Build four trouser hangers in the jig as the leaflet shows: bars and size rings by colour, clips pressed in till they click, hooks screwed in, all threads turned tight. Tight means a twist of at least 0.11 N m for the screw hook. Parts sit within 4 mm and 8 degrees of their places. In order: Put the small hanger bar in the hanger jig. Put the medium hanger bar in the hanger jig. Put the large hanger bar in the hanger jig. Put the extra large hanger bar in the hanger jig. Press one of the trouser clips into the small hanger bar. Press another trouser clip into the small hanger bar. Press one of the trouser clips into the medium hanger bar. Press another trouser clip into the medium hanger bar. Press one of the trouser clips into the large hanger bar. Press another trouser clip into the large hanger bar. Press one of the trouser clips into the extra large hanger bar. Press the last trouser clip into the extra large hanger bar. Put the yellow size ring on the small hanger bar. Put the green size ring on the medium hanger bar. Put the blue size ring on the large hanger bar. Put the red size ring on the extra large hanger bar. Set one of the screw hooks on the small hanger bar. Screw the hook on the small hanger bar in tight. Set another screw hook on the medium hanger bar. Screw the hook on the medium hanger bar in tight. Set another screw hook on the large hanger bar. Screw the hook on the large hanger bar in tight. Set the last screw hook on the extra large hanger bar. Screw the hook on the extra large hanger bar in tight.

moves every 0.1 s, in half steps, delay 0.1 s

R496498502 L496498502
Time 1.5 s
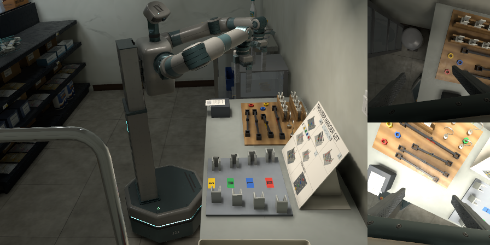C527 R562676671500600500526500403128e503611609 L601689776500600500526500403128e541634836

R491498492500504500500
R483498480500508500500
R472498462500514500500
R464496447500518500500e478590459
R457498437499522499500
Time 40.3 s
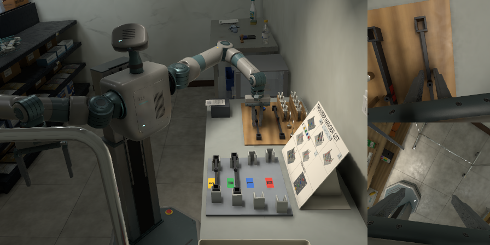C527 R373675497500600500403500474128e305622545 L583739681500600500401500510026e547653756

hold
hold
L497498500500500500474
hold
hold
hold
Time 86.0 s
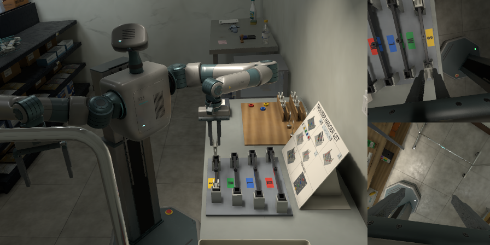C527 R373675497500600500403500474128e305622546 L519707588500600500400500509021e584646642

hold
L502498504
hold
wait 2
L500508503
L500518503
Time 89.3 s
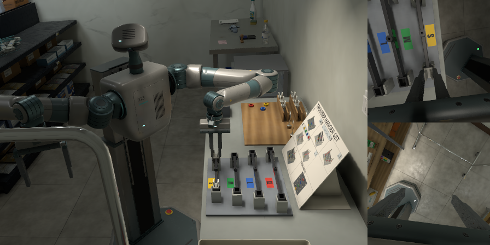C527 R373675497500600500403500474128e305622546 L520722588500600500400500509021e585658642

hold
L500504503
L500508503
L500510503
L500506503500498500518
hold
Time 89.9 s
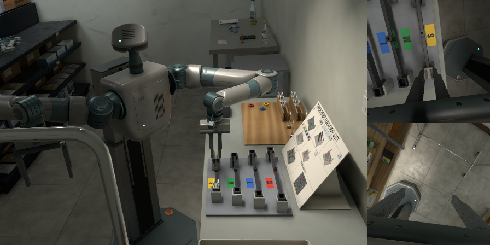C527 R373675497500600500403500474128e305622546 L520723588500600500400500509021e585658642

hold
L499500501500500500500
L499496501
L499482504
L503464505
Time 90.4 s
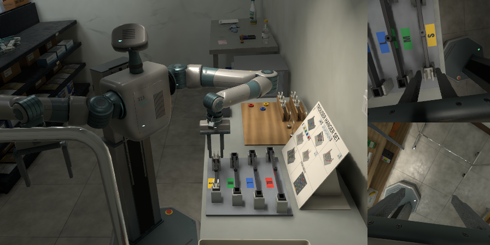C527 R373675497500600500403500474128e305622546 L520723588500600500400500508039e585659642

L518438513
L537424525
L567438546
L593464564
L605486580
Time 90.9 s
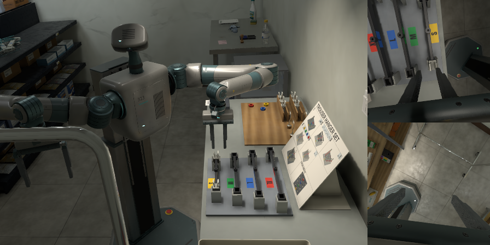C527 R373675497500600500403500474128e305622546 L525711592500600500400500508039e587651650

L607496590e505498660
L601498597
L594498602
L589500608501502499500
L586500611
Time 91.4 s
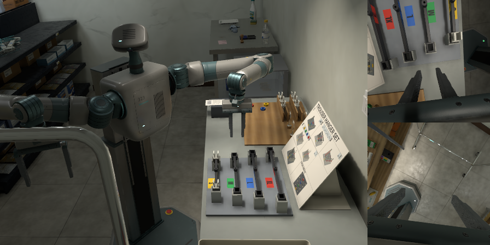C527 R373675497500600500403500474128e305622546 L548710610500600500400500508039e588651685

L585500612
L582500613
L582500613
L582500613
L582500613
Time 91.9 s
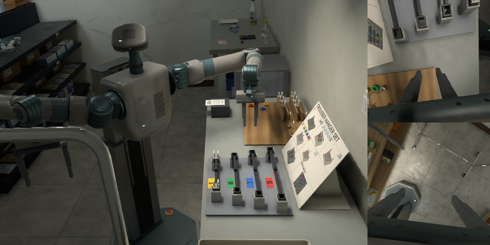C527 R373675497500600500403500474128e305622546 L566710634500600500400500509039e578653718

L582500613
L582500613
L581500614
L581500614501502499500
L582498613
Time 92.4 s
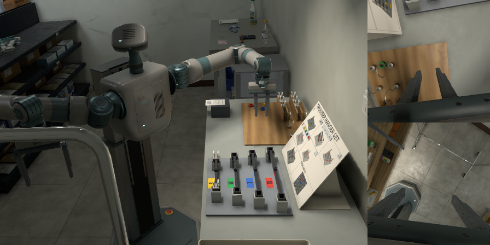C527 R373675497500600500403500474128e305622546 L585710659499600500400499509039e563653740

L582498613
L582498613
L582500613
L582500613
L582500613e479502521
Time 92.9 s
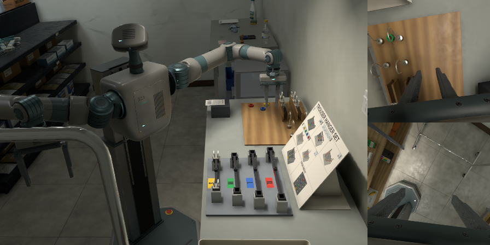C527 R373675497500600500403500474128e305622545 L603710683499600500401499510039e553652751

L580500611500500497500e488504513
L577504606e495504506
L571506598e500502500
L559512579
L545514558
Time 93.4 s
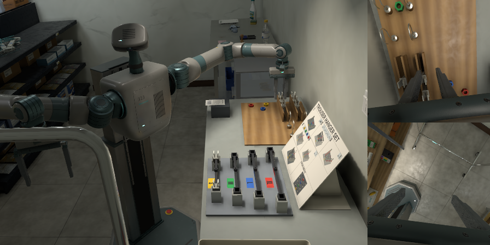C527 R373675497500600500403500474128e305622545 L620711707499600499401499510039e550653753

L528514535
L514512518
L505508507
hold
hold
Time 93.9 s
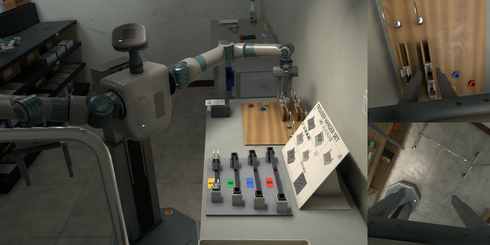C527 R373675497500600500403500474128e305622545 L626714715500600500401500510039e551653753

hold
hold
hold
L497496497
hold
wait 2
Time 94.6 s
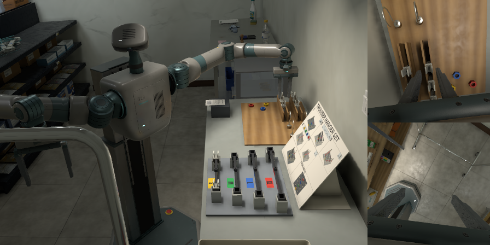C527 R373675497500600500403500474128e305622545 L626714715500600500401500510039e551653753

L496508499
L496520499
L497536500
L497546500
L497546500
L497536500
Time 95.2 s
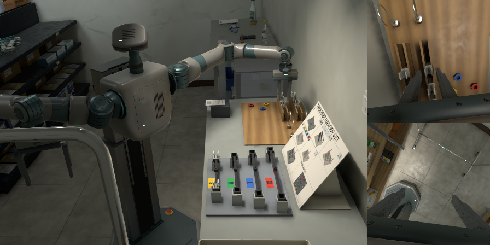C527 R373675497500600500403500474128e305622545 L626720715500600500401500510039e550653753

L499524501
L499514501
L499508501
L499502499
hold
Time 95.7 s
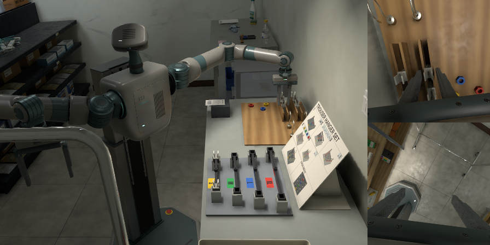C527 R373675497500600500403500474128e305622545 L626726715500600500401500510039e551653753

L499498499500500500460
hold
L499498501
hold
hold
